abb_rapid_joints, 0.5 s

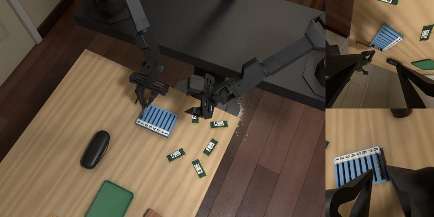R joints 52 32 105 134 -33 90, 416 -152 65, 49 -2 -87, -2 -100 1, 26. L joints 47 27 96 50 25 -66, 398 15 169, 18 -67 -72, 96 29 -3, 66. Camera 852 153 1162, -37 -19 -91, -40 92 -3
T_ROB_R: MoveAbsJ [51.5,31.8,105.5,134.1,-33.4,89.5], vmax, fine, tool0;
T_ROB_R: g_MoveTo 25.6;
T_ROB_L: MoveAbsJ [46.6,26.8,96.4,50.0,25.3,-66.2], vmax, fine, tool0;
T_ROB_L: g_MoveTo 66.0;

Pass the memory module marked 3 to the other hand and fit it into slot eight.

T_ROB_R: MoveAbsJ [54.0,24.0,108.4,138.4,-37.9,86.6], vmax, fine, tool0;
T_ROB_L: g_MoveTo 65.9;
